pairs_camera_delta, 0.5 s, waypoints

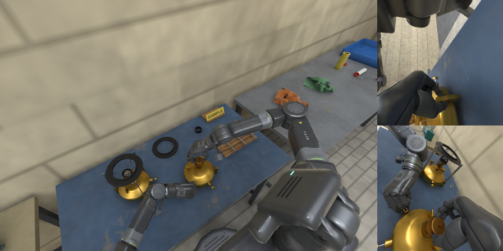R 50 174 887, 5 68 74, -100 -3 10, 35, tips 11 21 124, 24 69 125, 7 73 125, -9 40 63, -21 40 57. L 17 321 913, 34 -1 94, -92 -20 33, 0, tips 15 -36 125, 16 -57 125, 7 -45 63, -10 -43 56, -22 -42 51. Base. Camera 939, -5 -67 -74

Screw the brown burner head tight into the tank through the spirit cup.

R: position x=+1 y=+0 z=+3 rotation rx=+1.1 ry=+9.8 rz=+10.5 grip=-15 thumb thumb_x=+8 thumb_y=+21 thumb_z=-4 index index_x=-2 index_y=-9 index_z=-2 middle middle_x=-1 middle_y=-11 middle_z=-3 ring ring_x=+0 ring_y=+0 ring_z=-5 little little_x=+0 little_y=+1 little_z=-4 | L: position x=+1 y=+0 z=-1 rotation rx=-0.1 ry=+0.1 rz=+0.0 thumb thumb_x=+1 thumb_y=-13 thumb_z=-4 index index_x=+1 index_y=+10 index_z=-4 middle middle_x=+0 middle_y=+0 middle_z=+0 ring ring_x=+0 ring_y=+0 ring_z=+0 little little_x=+1 little_y=+0 little_z=+0 | base forward=+0 left=+0 turn_left=+0.0
